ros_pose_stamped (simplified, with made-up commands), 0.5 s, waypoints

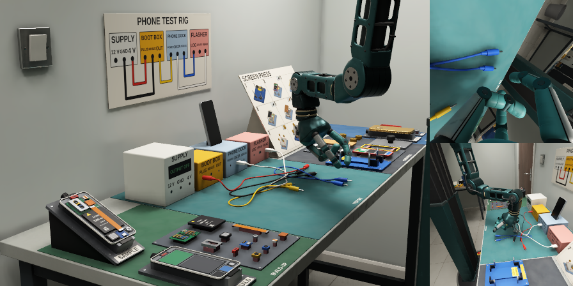R 227 -135 59, -71 10 -70, -70 9 71, 37, tips 0 29 106, 22 13 153, -22 13 152. Base. Camera -381 1265 454, 57 -79 -22, -81 -59 -1
pose: {position: {x: 0.2271, y: -0.1352, z: 0.0589}, orientation: {x: 0.607, y: -0.694, z: -0.291, w: 0.254}}
gripper: {position: 0.0372}
thumb: {thumb_x: 0.0000, thumb_y: 0.0295, thumb_z: 0.1061}
index: {index_x: 0.0223, index_y: 0.0129, index_z: 0.1527}
middle: {middle_x: -0.0221, middle_y: 0.0128, middle_z: 0.1521}
base: {forward: 0.0000, left: 0.0000, turn_left: 0.000}

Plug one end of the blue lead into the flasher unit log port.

pose: {position: {x: 0.2273, y: -0.1354, z: 0.0588}, orientation: {x: 0.607, y: -0.694, z: -0.292, w: 0.254}}
gripper: {position: 0.0195}
thumb: {thumb_x: 0.0000, thumb_y: 0.0057, thumb_z: 0.1422}
index: {index_x: 0.0203, index_y: 0.0119, index_z: 0.1527}
middle: {middle_x: -0.0201, middle_y: 0.0118, middle_z: 0.1521}
base: {forward: 0.0001, left: 0.0000, turn_left: 0.000}
